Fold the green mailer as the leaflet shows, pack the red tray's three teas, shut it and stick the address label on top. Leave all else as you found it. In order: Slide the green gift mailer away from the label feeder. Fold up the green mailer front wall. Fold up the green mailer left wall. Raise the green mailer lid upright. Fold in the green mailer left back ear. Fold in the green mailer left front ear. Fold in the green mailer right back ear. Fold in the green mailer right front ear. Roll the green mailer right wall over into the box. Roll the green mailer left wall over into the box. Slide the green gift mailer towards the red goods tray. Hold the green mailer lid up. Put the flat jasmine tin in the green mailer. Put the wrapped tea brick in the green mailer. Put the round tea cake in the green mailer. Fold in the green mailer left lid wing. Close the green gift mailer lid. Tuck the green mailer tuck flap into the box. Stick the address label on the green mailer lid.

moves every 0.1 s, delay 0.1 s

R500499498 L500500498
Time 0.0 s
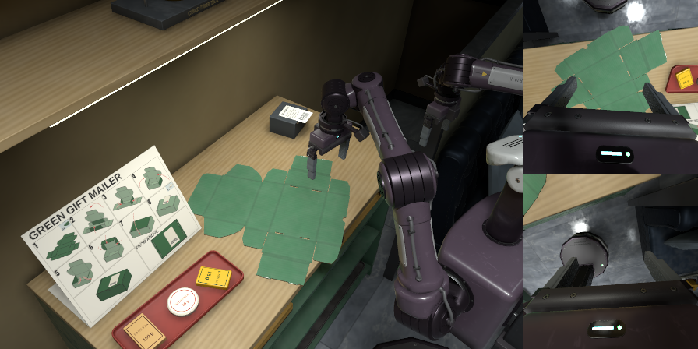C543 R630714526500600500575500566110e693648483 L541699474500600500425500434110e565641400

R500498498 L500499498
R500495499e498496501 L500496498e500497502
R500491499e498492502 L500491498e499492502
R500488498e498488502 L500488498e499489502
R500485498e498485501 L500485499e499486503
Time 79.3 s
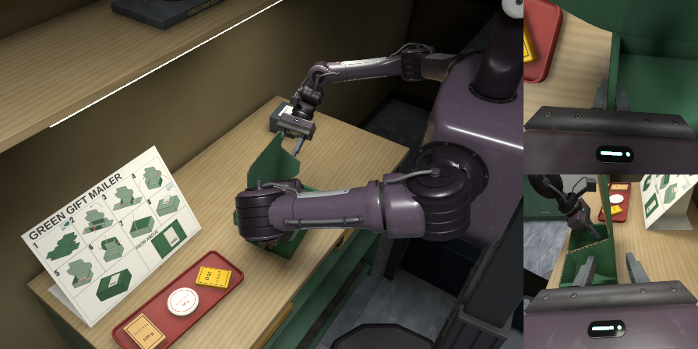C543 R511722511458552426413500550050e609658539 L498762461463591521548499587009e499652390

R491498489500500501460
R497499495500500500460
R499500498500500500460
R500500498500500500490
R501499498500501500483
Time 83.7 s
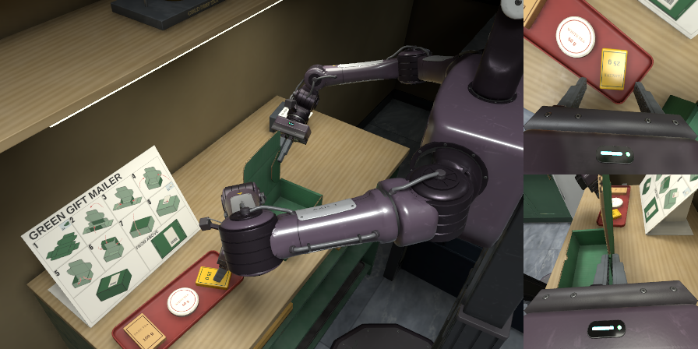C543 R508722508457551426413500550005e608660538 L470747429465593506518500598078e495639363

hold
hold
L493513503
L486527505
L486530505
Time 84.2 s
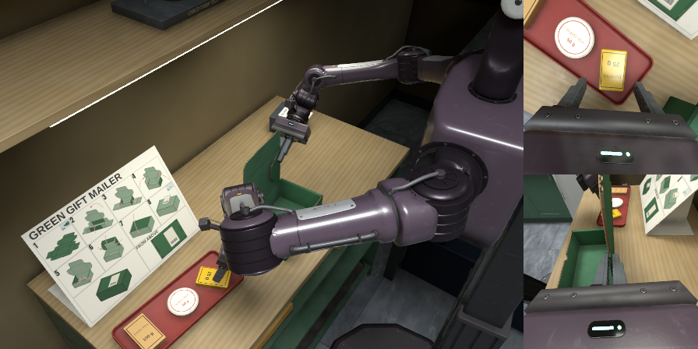C543 R508722508457551426413500550005e608660538 L467751431465593506518500598078e495642366

L490527505501499501500
L495523502
L499518499500500500460
L501509499500500500460
L502502500500500500460
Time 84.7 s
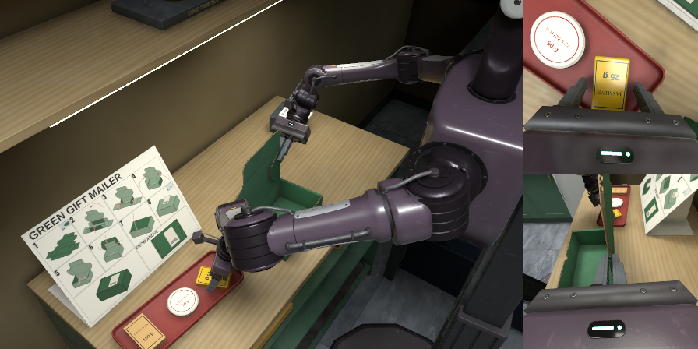C543 R508722508457551426413500550005e608660538 L463765432465593506517500599078e496649372

hold
L501499499
L501499499501500500460
L500499499501500500490
L500499499500501500490
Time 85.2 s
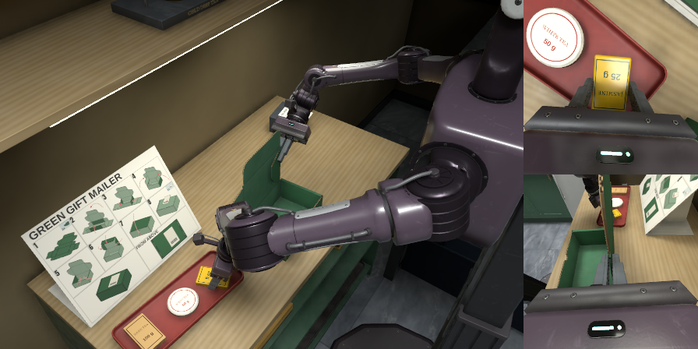C543 R508722508457551426413500550005e608660538 L463765432465593506517500599057e497649371

L501496499500501501490
L502481499
L505465500500501500500
L517461504500505500500e496477492
L533465508500509500500e497479495
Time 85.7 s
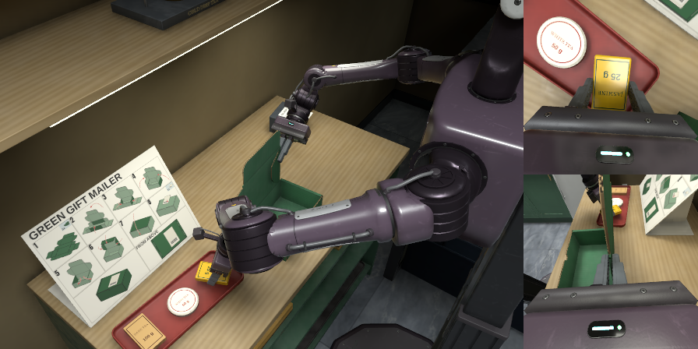C543 R508722508457551426413500550005e608659538 L465755433464593508519499598057e495642367

L545470512499513500500e498486497
L549475515499515500500
L546482525500514500500
L540488536500512500500
L535494545499510499500
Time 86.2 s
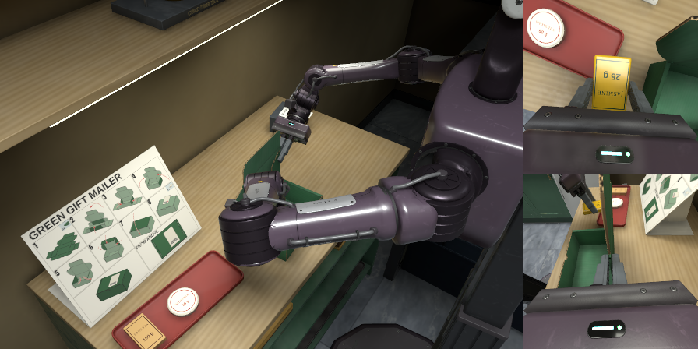C543 R508722508457551426413500550005e608659538 L489741443467593516543500590057e494638372

L531498551500508499500e503506551
L530500552500505500500e508508555
L530499551e513510555
L531499550e518510554
L531499549
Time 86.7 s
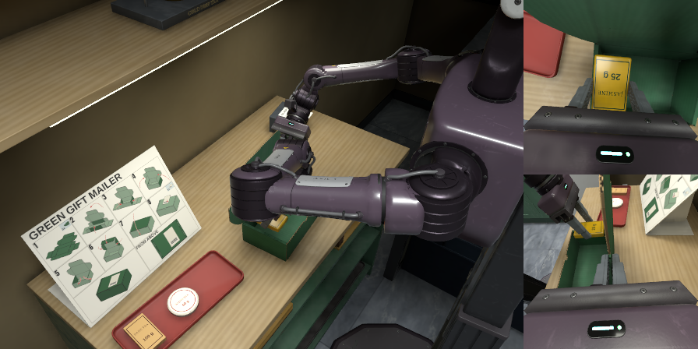C543 R508722509457551426413500550005e608659538 L506740472469593518552500585057e500642401

L529503545
L524510539
L514524524
L505536508
L500541499
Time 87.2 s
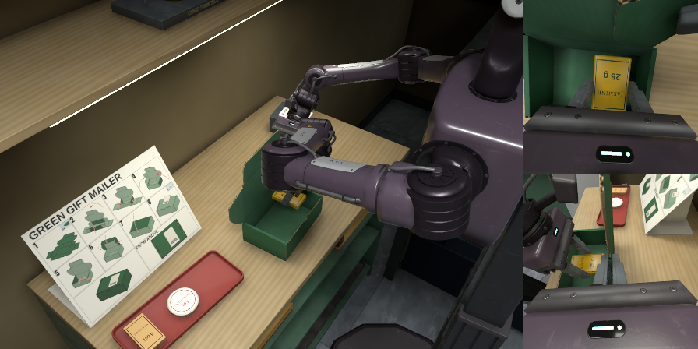C543 R509722509457551426413500550005e608659538 L518749492469593518552501586057e513651419

L499539497
L500530498
L500520498501500500516
L500509498
hold
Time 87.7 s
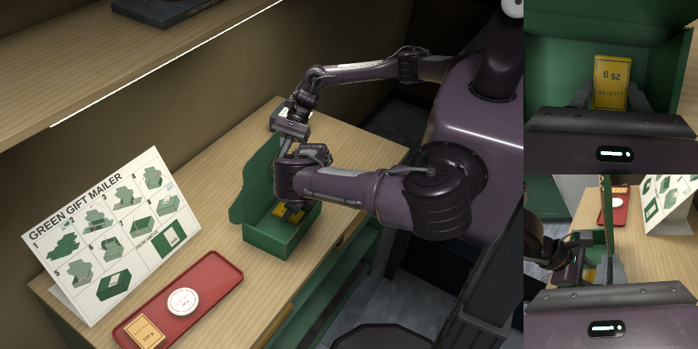C543 R508722509457551426413500550005e608659538 L518765492469593519552500586057e517659420

hold
hold
hold
L500496499
L500478499
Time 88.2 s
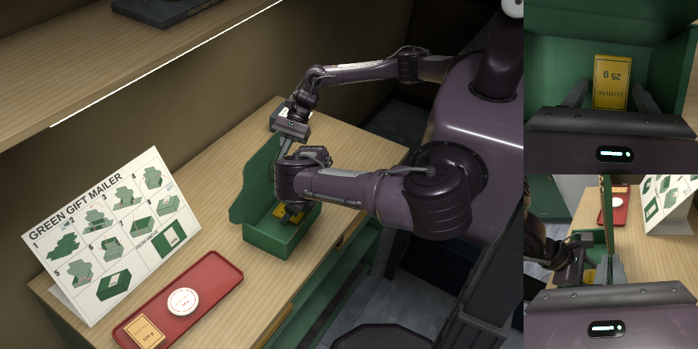C543 R508722508457552426413500550005e608659538 L518766492469593519552500586073e517659420

L501459498
L500452497e487474498
L499454495
L491466482
L483480467
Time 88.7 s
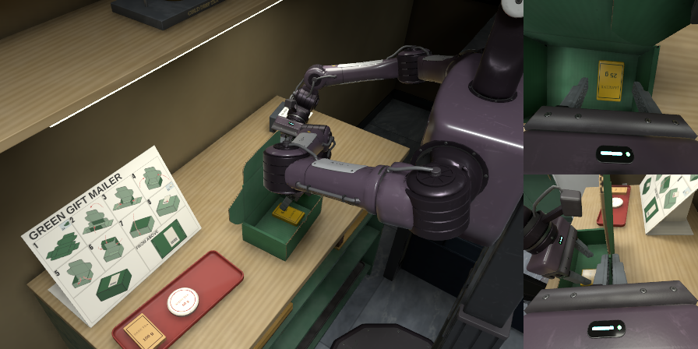C543 R508722509457551426413500550005e608659538 L518744491469593519552499585073e508646414

L476491455
L472496448
L472499446
L472499447e484488449
L472499448e489487449
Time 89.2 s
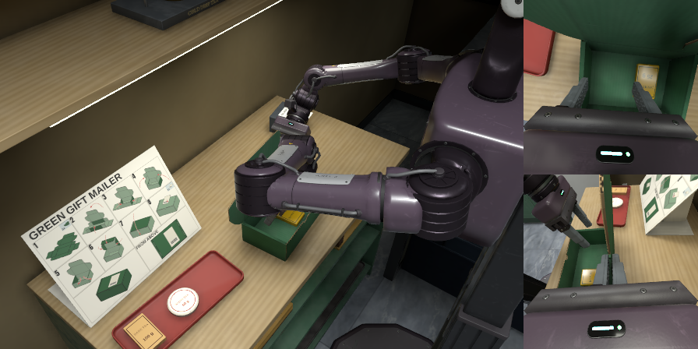C543 R508722508457551426413500550005e608659538 L503741465469593519552500586073e496640388

L471499449500501500508e494487448
L467501452500502500500e498488449
L462502455500502500500e503492453
L459503457500503500500
L459504458500503500500
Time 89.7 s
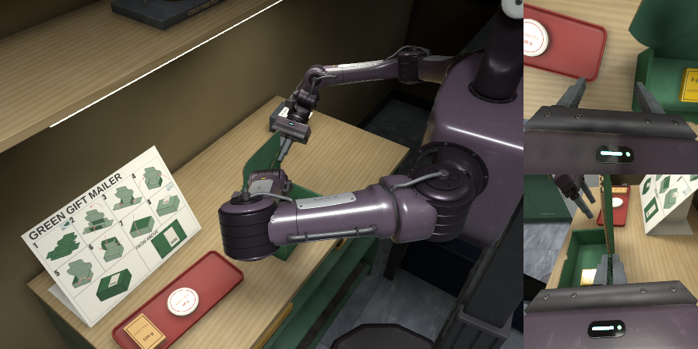C543 R508722508457551426413500550005e608660538 L484741439470593520554500584081e495634359

L458504458500503500500
L459503459500504500500
L459503459500504501500e510501475
L458504459500503501500e509504480
L459504458500503500500
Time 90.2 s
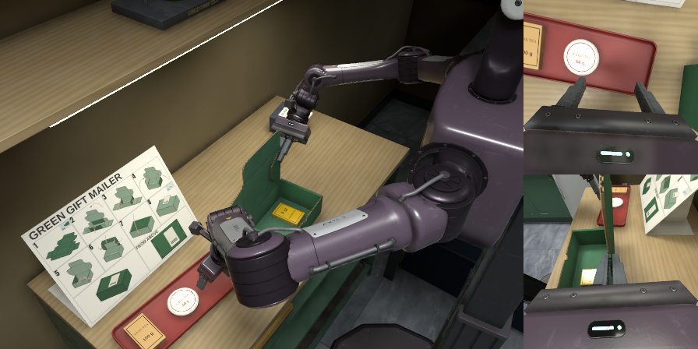C543 R508722508457552426413500550005e608659538 L460744416471593522560500580081e501634342

L459503459500503500500
L459504459500503500500
L459504459500503500500
L459503459500504501500
L462502463500503501500
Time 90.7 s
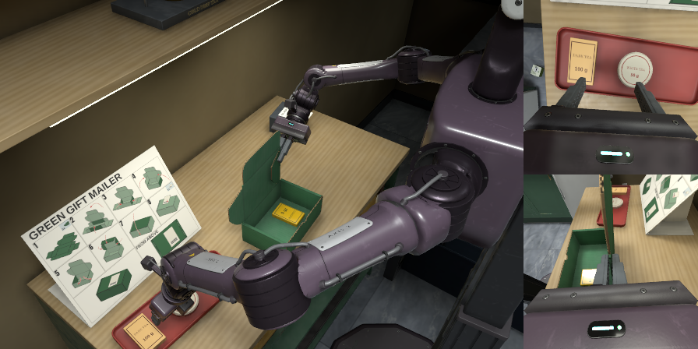C543 R508722508457552426413500550005e608660538 L436747393473593524565500576081e503636339

L478501477
L494499493
hold
hold
L502498501
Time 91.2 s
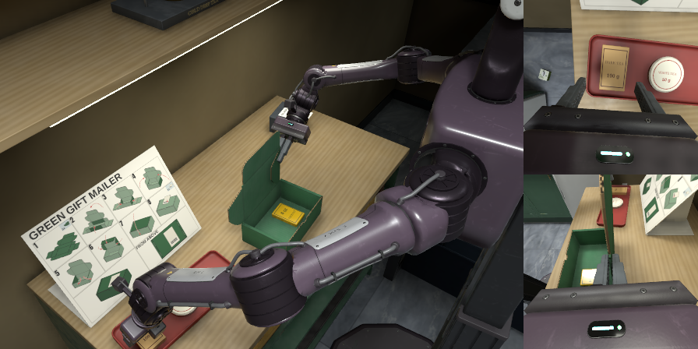C543 R508722508457552426413500550005e608660538 L427747385473593524566500575081e502637341

hold
L501499501500501500500
L501498501
hold
hold
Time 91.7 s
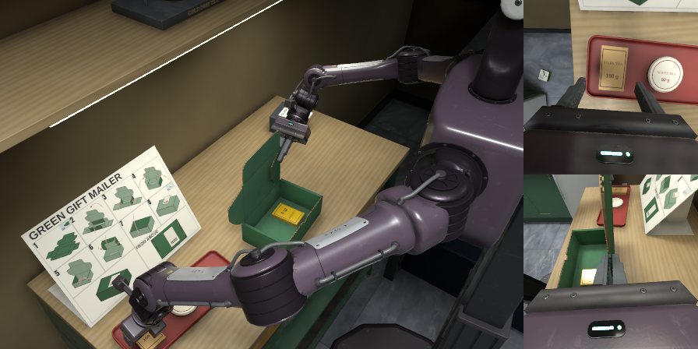C543 R508722508457552426413500550005e608660538 L427747385473593524567500574081e502637341

hold
L497513507500500500497
L492527514
L493530515
L495526511
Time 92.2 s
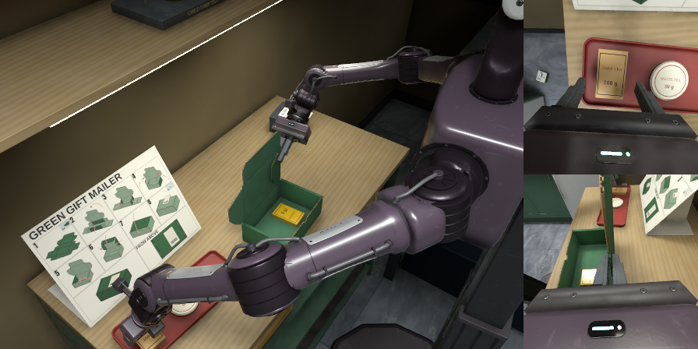C543 R508722508457551426413500550005e608660538 L424757390474593524567499574080e499644350

L498522505
L501517501500499501460
L502508500500499501460
L502501500500500501460
L501500500500500500490
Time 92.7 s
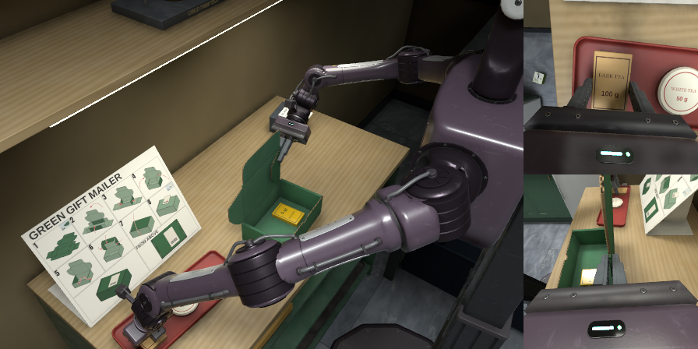C543 R508722508457552426413500550005e608660538 L423764391473593524566500575059e499650356

L502497500500500500490
L502482500500500500490
L504466502e498474487
L515465509
L527474518500499500500
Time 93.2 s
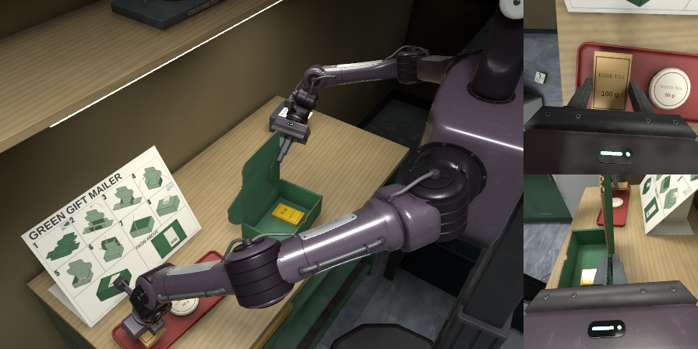C543 R508722508457552426413500550005e608659538 L426754393473593524566500575059e499641349

L537483527500498500500
L543488533500498500500
L545490535500497500500
L546491534
L545491534500498500500e497497506
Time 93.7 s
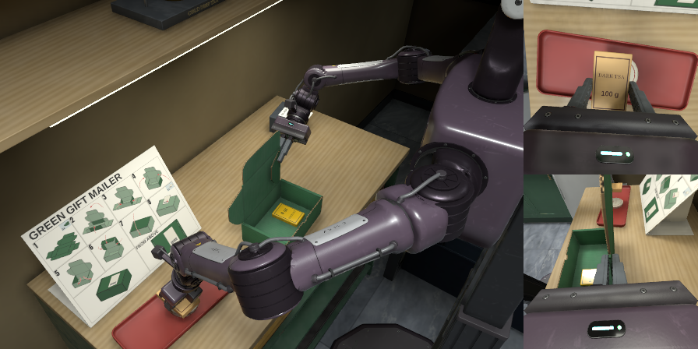C543 R508722508457551426413500550005e608659538 L449747410472593523563500578059e501636343

L546491534500497500500e494496513
L546491534
L546491534500498500500
L546491534500497500500
L545491535500497500500
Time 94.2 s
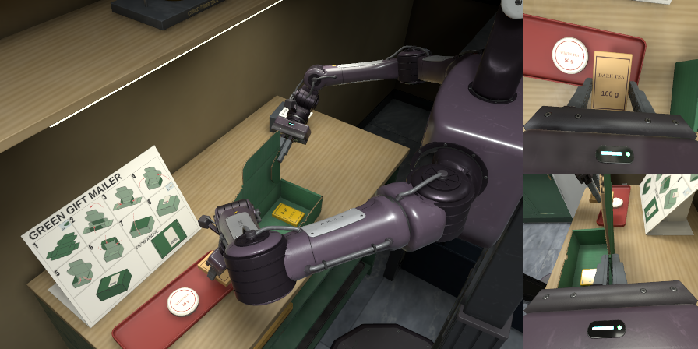C543 R508722508457551426413500550005e608660538 L474743429470593521559500581059e498636351

L543492537500498499500
L540494539500498499500e492506544
L534496543500497500500e494507552
L530498547500496500500e498510557
L528499549500497500500
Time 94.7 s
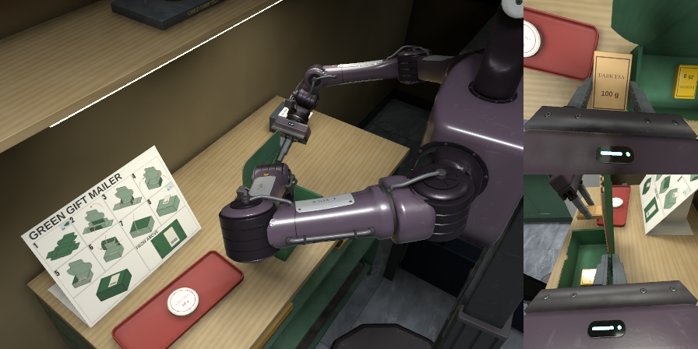C543 R508722508457551426413500550005e608659538 L495740453470593519554500584059e495640375

L528500548
L525505542
L520512533
L512526518
L504537506501499500500
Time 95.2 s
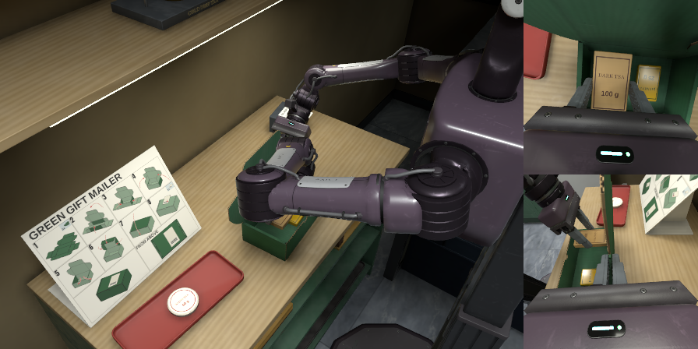C543 R509722509457551426413500550005e608659538 L506747474469593518553501585059e500648398

L500540499
L500536498
L500527497
L500518498500501500518
L500509498
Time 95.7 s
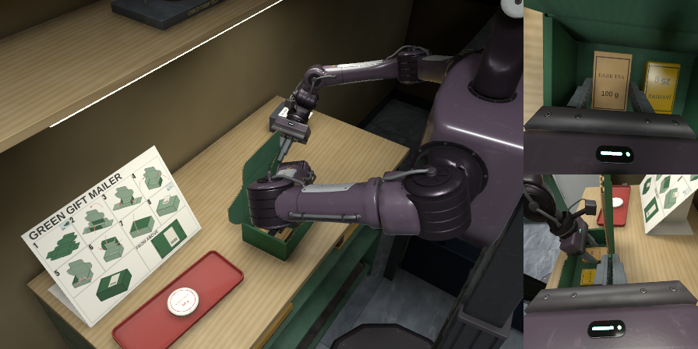C543 R508722509457552426413500550005e608659538 L506765474470593519553500585059e505657401

L500502498
hold
hold
hold
L501496498e499496503
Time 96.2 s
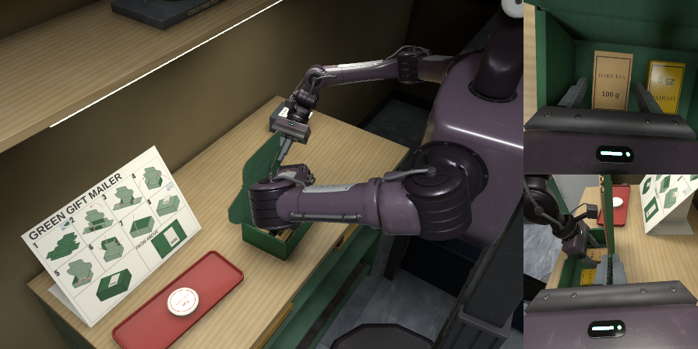C543 R508722509457552426413500550005e608659538 L506766474470593519553500585077e505658401

L501479498
L500460499
L500453499
L499455496
L493466485
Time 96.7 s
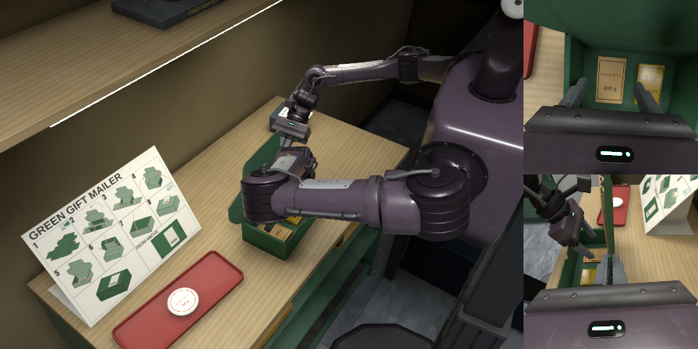C543 R508722509457551426413500550005e608660538 L506745473470593519553500585077e500648398

L486478471
L480488459
L475495452500499500528e490487453
L472499450500498500500e494487452
L469501453500496500500
